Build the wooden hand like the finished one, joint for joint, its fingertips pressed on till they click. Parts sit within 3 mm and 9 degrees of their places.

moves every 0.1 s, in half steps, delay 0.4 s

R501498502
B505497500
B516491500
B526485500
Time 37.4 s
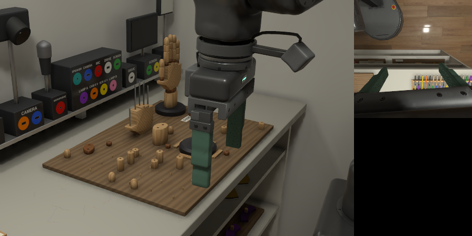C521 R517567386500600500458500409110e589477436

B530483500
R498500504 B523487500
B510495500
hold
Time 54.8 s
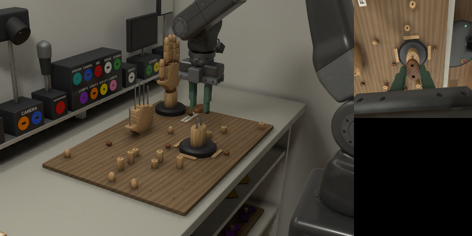C521 R520610546501600500587499451028e560486495

R502528499
R502534499501500502500
R502530499
R502520499
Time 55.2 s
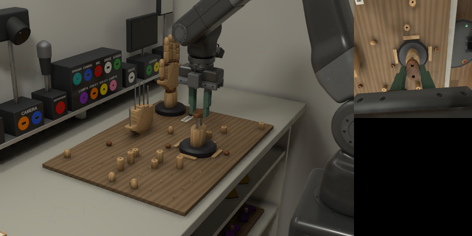C521 R520615546501600500587499451028e558488497

R500508497
hold
hold
R502498499
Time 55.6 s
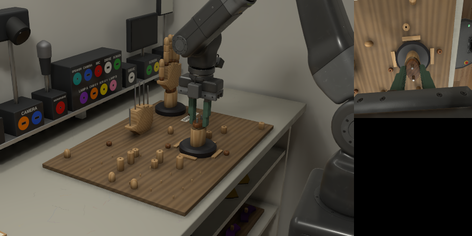C521 R520621546500600500587500451028e554490499

R502498499500500500518
hold
hold
hold
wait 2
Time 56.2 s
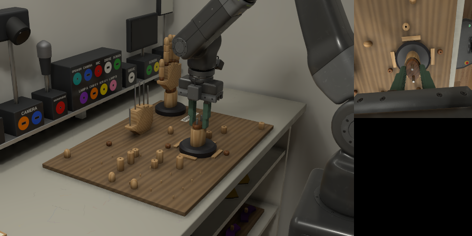C521 R520622546500600500587500451028e554490499

R502496499
R502484499
R498468501
R485448507506500498500
R471436515511500494500
R453436524516500491500
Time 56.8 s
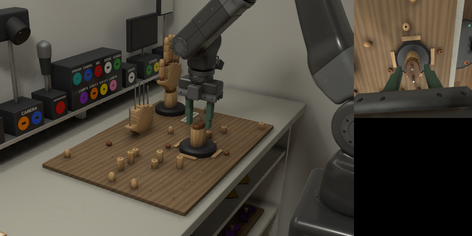C521 R520621546500600500587500451046e555490499

R438446534520500487500
R426454539523500487500
R423458541523500487500
R423460541525500486500
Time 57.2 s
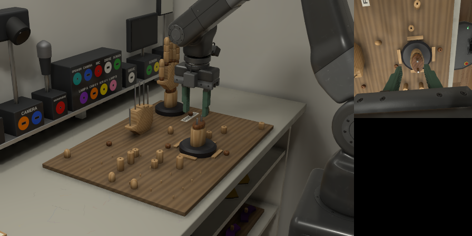C521 R515609549503600506587500451046e557487494

R423462541525500486500
R423464538523500487500
R426466539523500490500
R437480533518500491500
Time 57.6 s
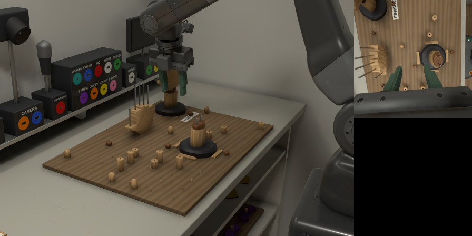C521 R498599558513596523587500451046e547492494

R451498525514500492500
R474514515
R491522504503498500500
R498514501
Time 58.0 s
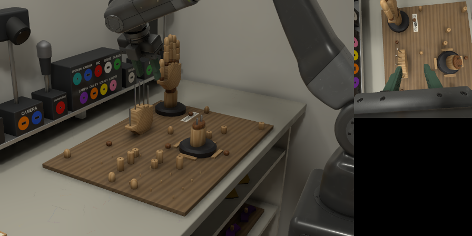C521 R481592567522589539587500451046e534501496

R502504499
hold
hold
R502514499
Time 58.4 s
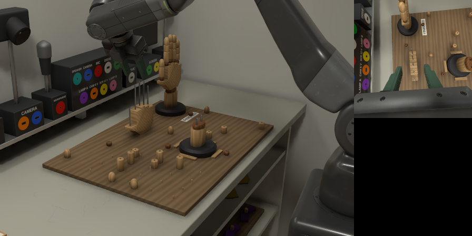C521 R476595569524587543587500451046e530506497

R500534500
R500552500
R502564499
R503568498500502500500
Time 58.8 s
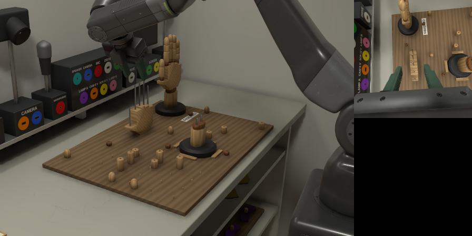C521 R476597569524587543587500451046e530506497

R502568499
R502566499
R502562499
R502546499
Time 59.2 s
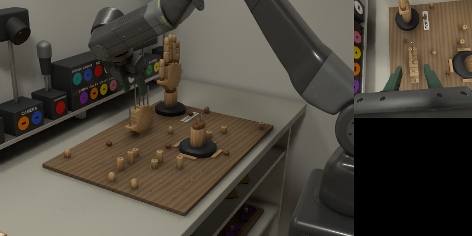C521 R476610570525587543587500450046e525511499

R502530499
R502512499
hold
hold
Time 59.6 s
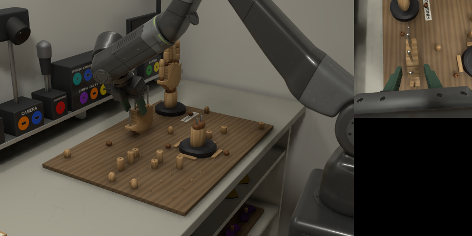C521 R476624570525587543587500450046e521518502

R502498499500500500460
R502498499500500500460
R502498499500500500460
hold
R502498499500500500470
hold
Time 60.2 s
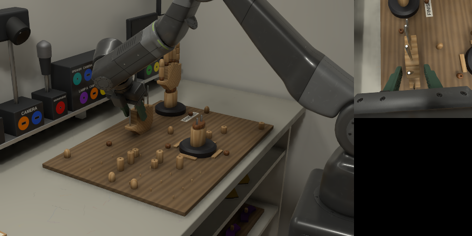C521 R476626570525587543587500450046e520519502

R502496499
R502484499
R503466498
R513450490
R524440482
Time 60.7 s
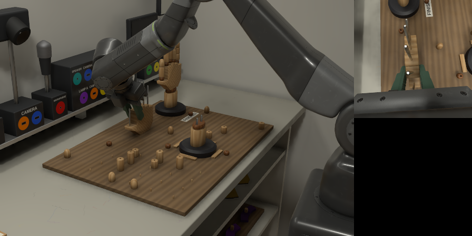C521 R476625570525587543587500450026e520518502

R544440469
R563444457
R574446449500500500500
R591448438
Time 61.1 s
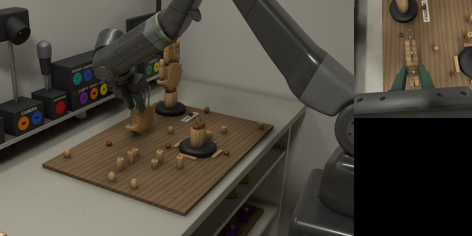C521 R478616568525587543587500450027e525512499

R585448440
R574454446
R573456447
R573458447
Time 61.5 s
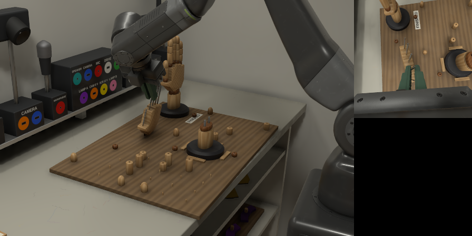C521 R493604557523587544587502451003e539496491

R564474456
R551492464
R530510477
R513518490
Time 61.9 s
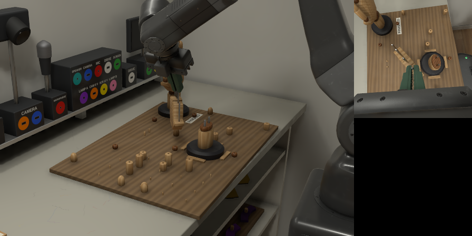C521 R509594545524587543587500451003e555485482

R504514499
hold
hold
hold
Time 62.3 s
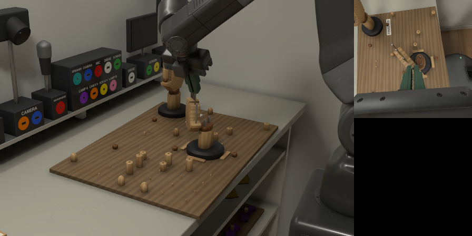C521 R516596540524587543587500451003e560483480

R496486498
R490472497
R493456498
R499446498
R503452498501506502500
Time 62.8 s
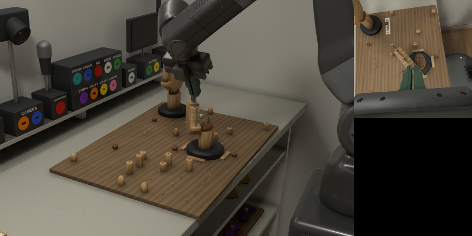C521 R516596540524587543587500450003e559483480

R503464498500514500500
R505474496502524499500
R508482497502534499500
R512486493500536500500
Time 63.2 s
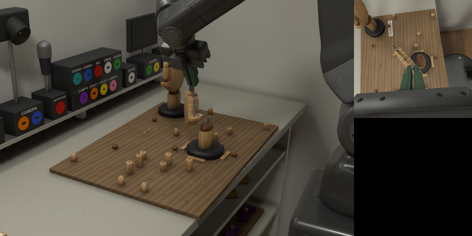C521 R515587540525587543586500450003e564481477

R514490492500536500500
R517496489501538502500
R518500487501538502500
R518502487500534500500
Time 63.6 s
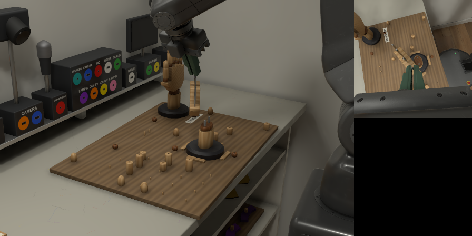C521 R516582539534587536574500433003e563481478

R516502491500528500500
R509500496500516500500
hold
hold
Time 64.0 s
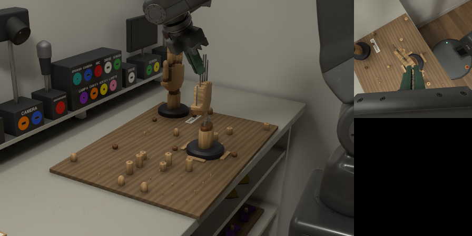C521 R520581537542587526552500415003e561482480

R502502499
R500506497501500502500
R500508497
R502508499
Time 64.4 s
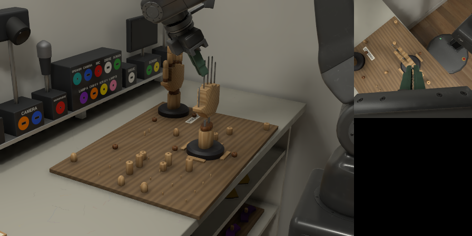C521 R521582536544587521543500410003e560483481

R503510500
R503510500
R502512499500500500500
R502512499
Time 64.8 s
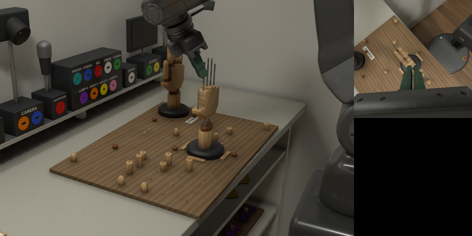C521 R521583536544587521543500410003e560483481

R502512499
R502510499
R502506499
R502504499
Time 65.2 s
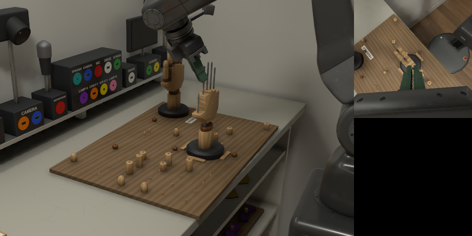C521 R521587536544587521543500410003e558484482

hold
hold
R502500499500500500531
hold
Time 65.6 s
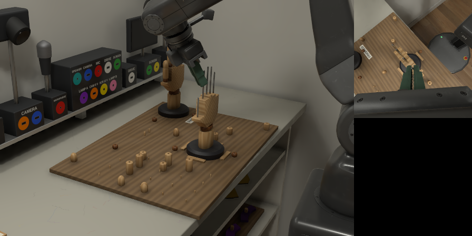C521 R521589536544587521543500410003e557484482

hold
hold
hold
hold
R503494500
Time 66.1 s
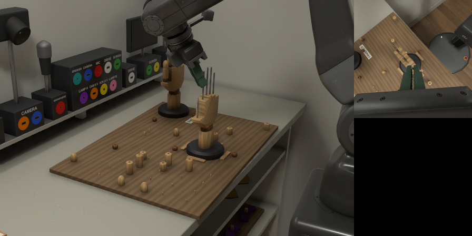C521 R521589536544587521543500410018e557484482

R503480500
R501462502
R496446511
R487440525500502503500
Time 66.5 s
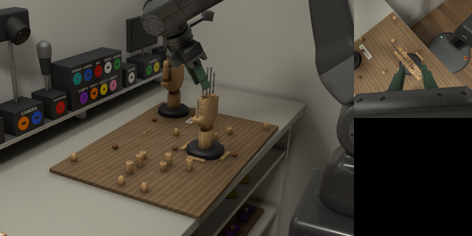C521 R521589536544587521543500410034e557484482

R474458548498508507500
R464482568494512509500
R456510581496514511500
R454528585497516512500
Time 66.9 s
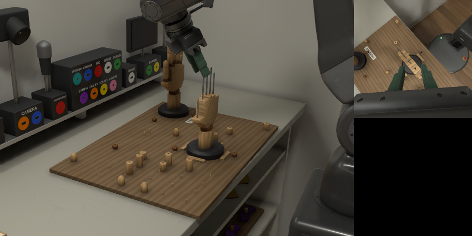C521 R519578539543588521542500409034e561483482

R454538585495516514500
R456544581495514514500
R457550578498514514500
R457554576499516516500
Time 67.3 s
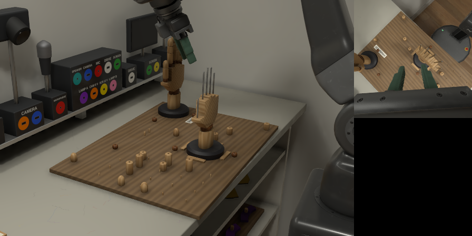C521 R509579556538592513532500405034e551489493

R459560571498516514500
R459566569498514514500
R463574563499514516500
R468580557499516516500
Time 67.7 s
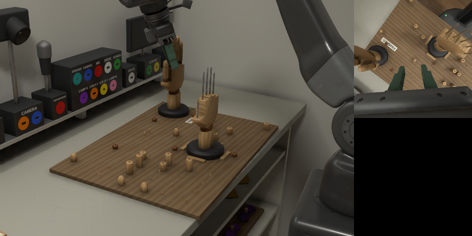C521 R499590574529596506521500402034e541502508

R471586547500514513500
R476592538501512512500
R484590525
R494582515
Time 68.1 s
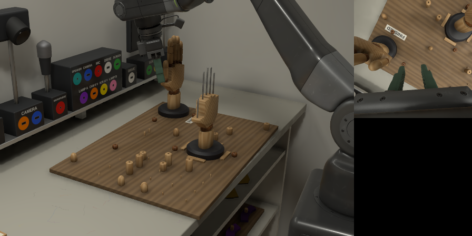C521 R491607589519598501509499400034e534516521

R496562505
R498538501
R500516497
hold
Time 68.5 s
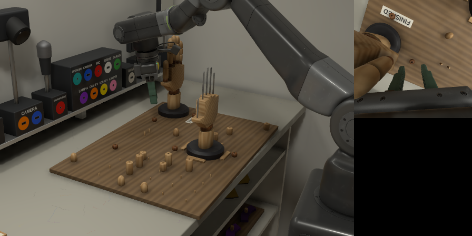C521 R487627596514599500504500400034e529530528

hold
hold
R500512497
R500526497
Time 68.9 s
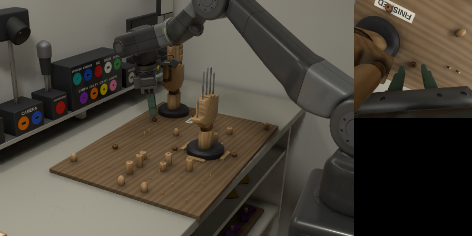C521 R487633596514599501504500400034e528533529

R500528497
R502520499
R502510499
hold
R500498497
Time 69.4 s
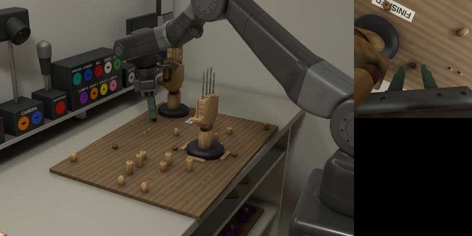C521 R487637596514599500504500400034e527535530

hold
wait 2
R502498499500500500466
hold
hold
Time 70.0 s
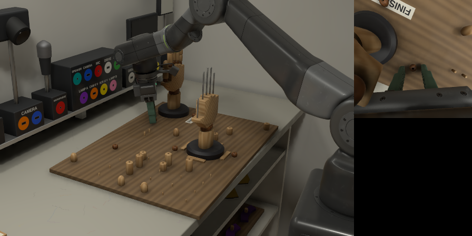C521 R487639596514599501504500400034e527536530

hold
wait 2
R500490497
R502474496
R504448495
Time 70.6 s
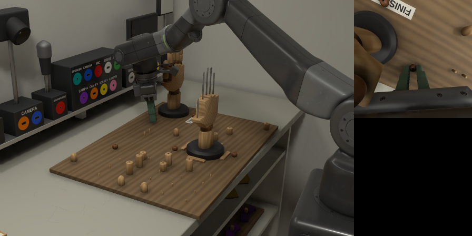C521 R487639596514599500504500400014e527536530

R504424492
R506410485
R509404478
R513402470500494500500
R518406461500480500500
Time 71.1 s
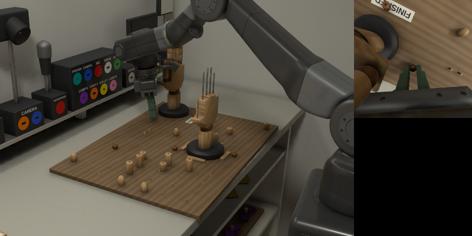C521 R487631596514599501504500400014e529530528

R522414453500470500500
R524422446500466500500
R528428441499464498500
R532434436499464498500
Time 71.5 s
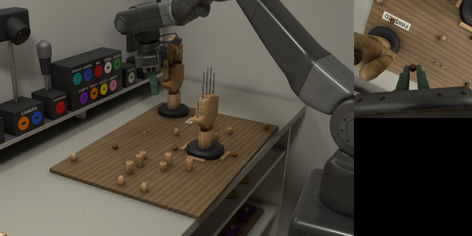C521 R489610591514599501508500400014e535515520

R533442427500466500500
R535448423500466500500
R538456421500464500500
R538462418499464498500
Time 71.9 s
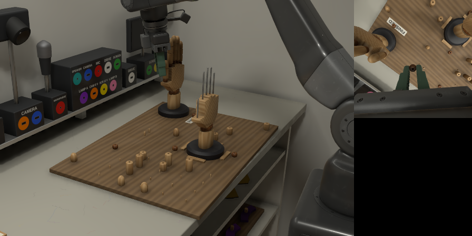C521 R495593579513599505534500406014e545500508

R539466415499466498500
R539472415500466500500
R540476414500464500500
R540480414499466498500
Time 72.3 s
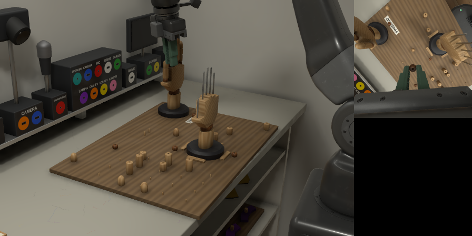C521 R503583562511599509558501419014e557487494

R537490419499468498500
R534506429498470501500
R524518449498480501500
R513524475
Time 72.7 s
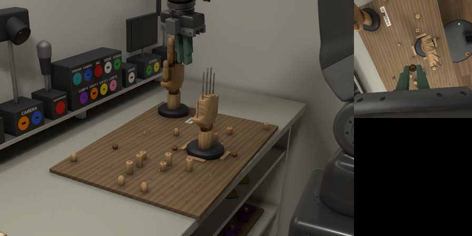C521 R511577543509599512578500438014e571479480

R504522492
R500512497500500500500
hold
hold
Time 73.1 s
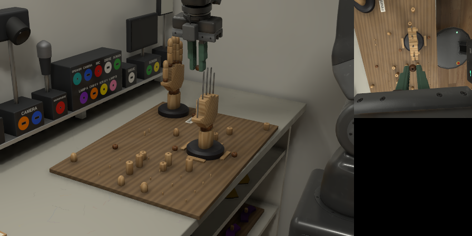C521 R517579530506599513588500453014e579477474

R501514502
R501534502
R500548500
R500550500
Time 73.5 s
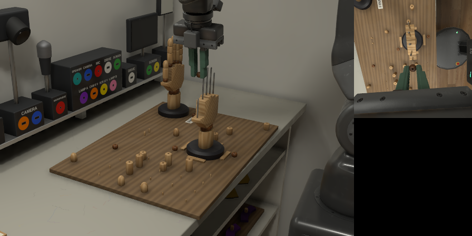C521 R518581529506599512588500453014e578477474

R500542500
R502530499
R502528499
R502532499
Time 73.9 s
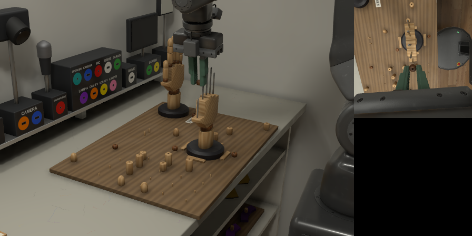C521 R517589529507599512588500453014e573478477

R500546500
R502554499
R502544499
R502528499
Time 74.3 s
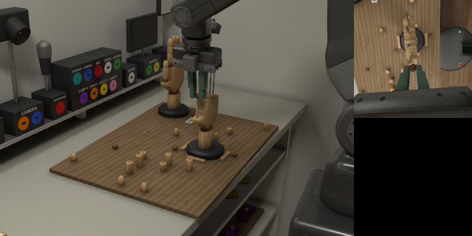C521 R517597529507599512588500453014e568480479

R502514499
hold
R502498499
hold
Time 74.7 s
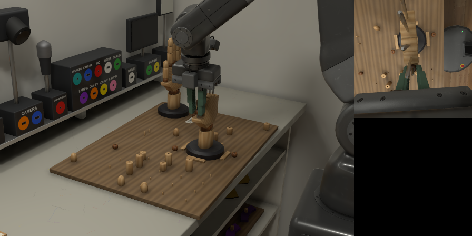C521 R517607529507599512588500453014e562482482

R502498499500500500520
hold
hold
hold
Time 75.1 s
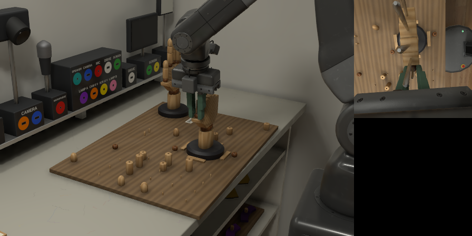C521 R517608529506599512588500453014e562482482

hold
hold
R502496499
R502484499
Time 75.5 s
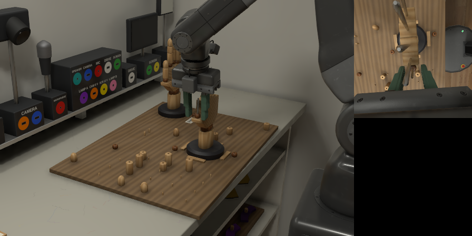C521 R517608529507599512588500453034e562482482

R502468499
R499448498
R496434498
R488442494
R480462490498500501500
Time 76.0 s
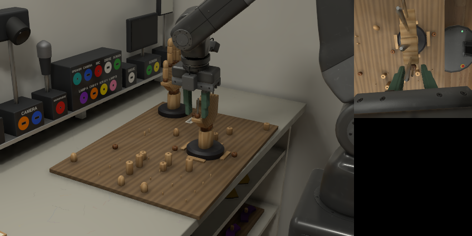C521 R517605529506599512588500453034e564481481

R469496489494500502500
R462528486492500503500
R457558483492500503500
R457576480491500504500
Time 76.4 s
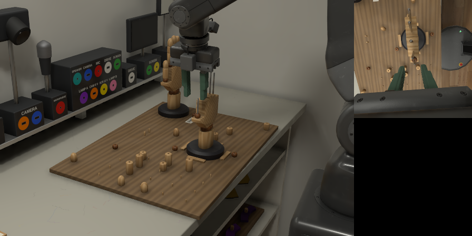C521 R515593528506599512588500453034e570479478

R462586483491500504500
R470586487492500506500
R480582490492500506500
R490572493
